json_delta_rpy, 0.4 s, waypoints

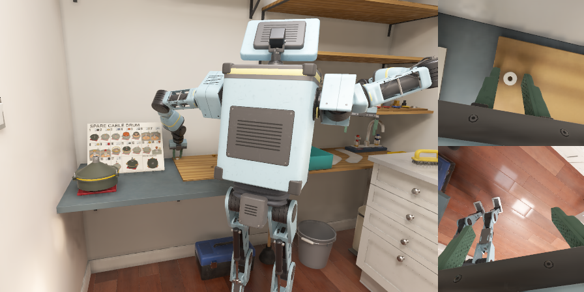R 326 -348 1117, 0 0 -100, 0 -100 0, 110. L 331 693 833, 26 24 -93, 67 -74 -1, 32. Base. Camera -1114 -288 1359, 88 41 -25, 43 -90 3

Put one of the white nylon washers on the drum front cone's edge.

{"right": {"position": {"x": -0.1, "y": 0.0, "z": 0.2}}, "left": {"position": {"x": 0.6, "y": 0.3, "z": 17.5}, "rotation": {"roll": -14.6, "pitch": 15.4, "yaw": -2.1}}, "base": {"forward": 0.0, "left": 0.1, "turn_left": 0.0}}
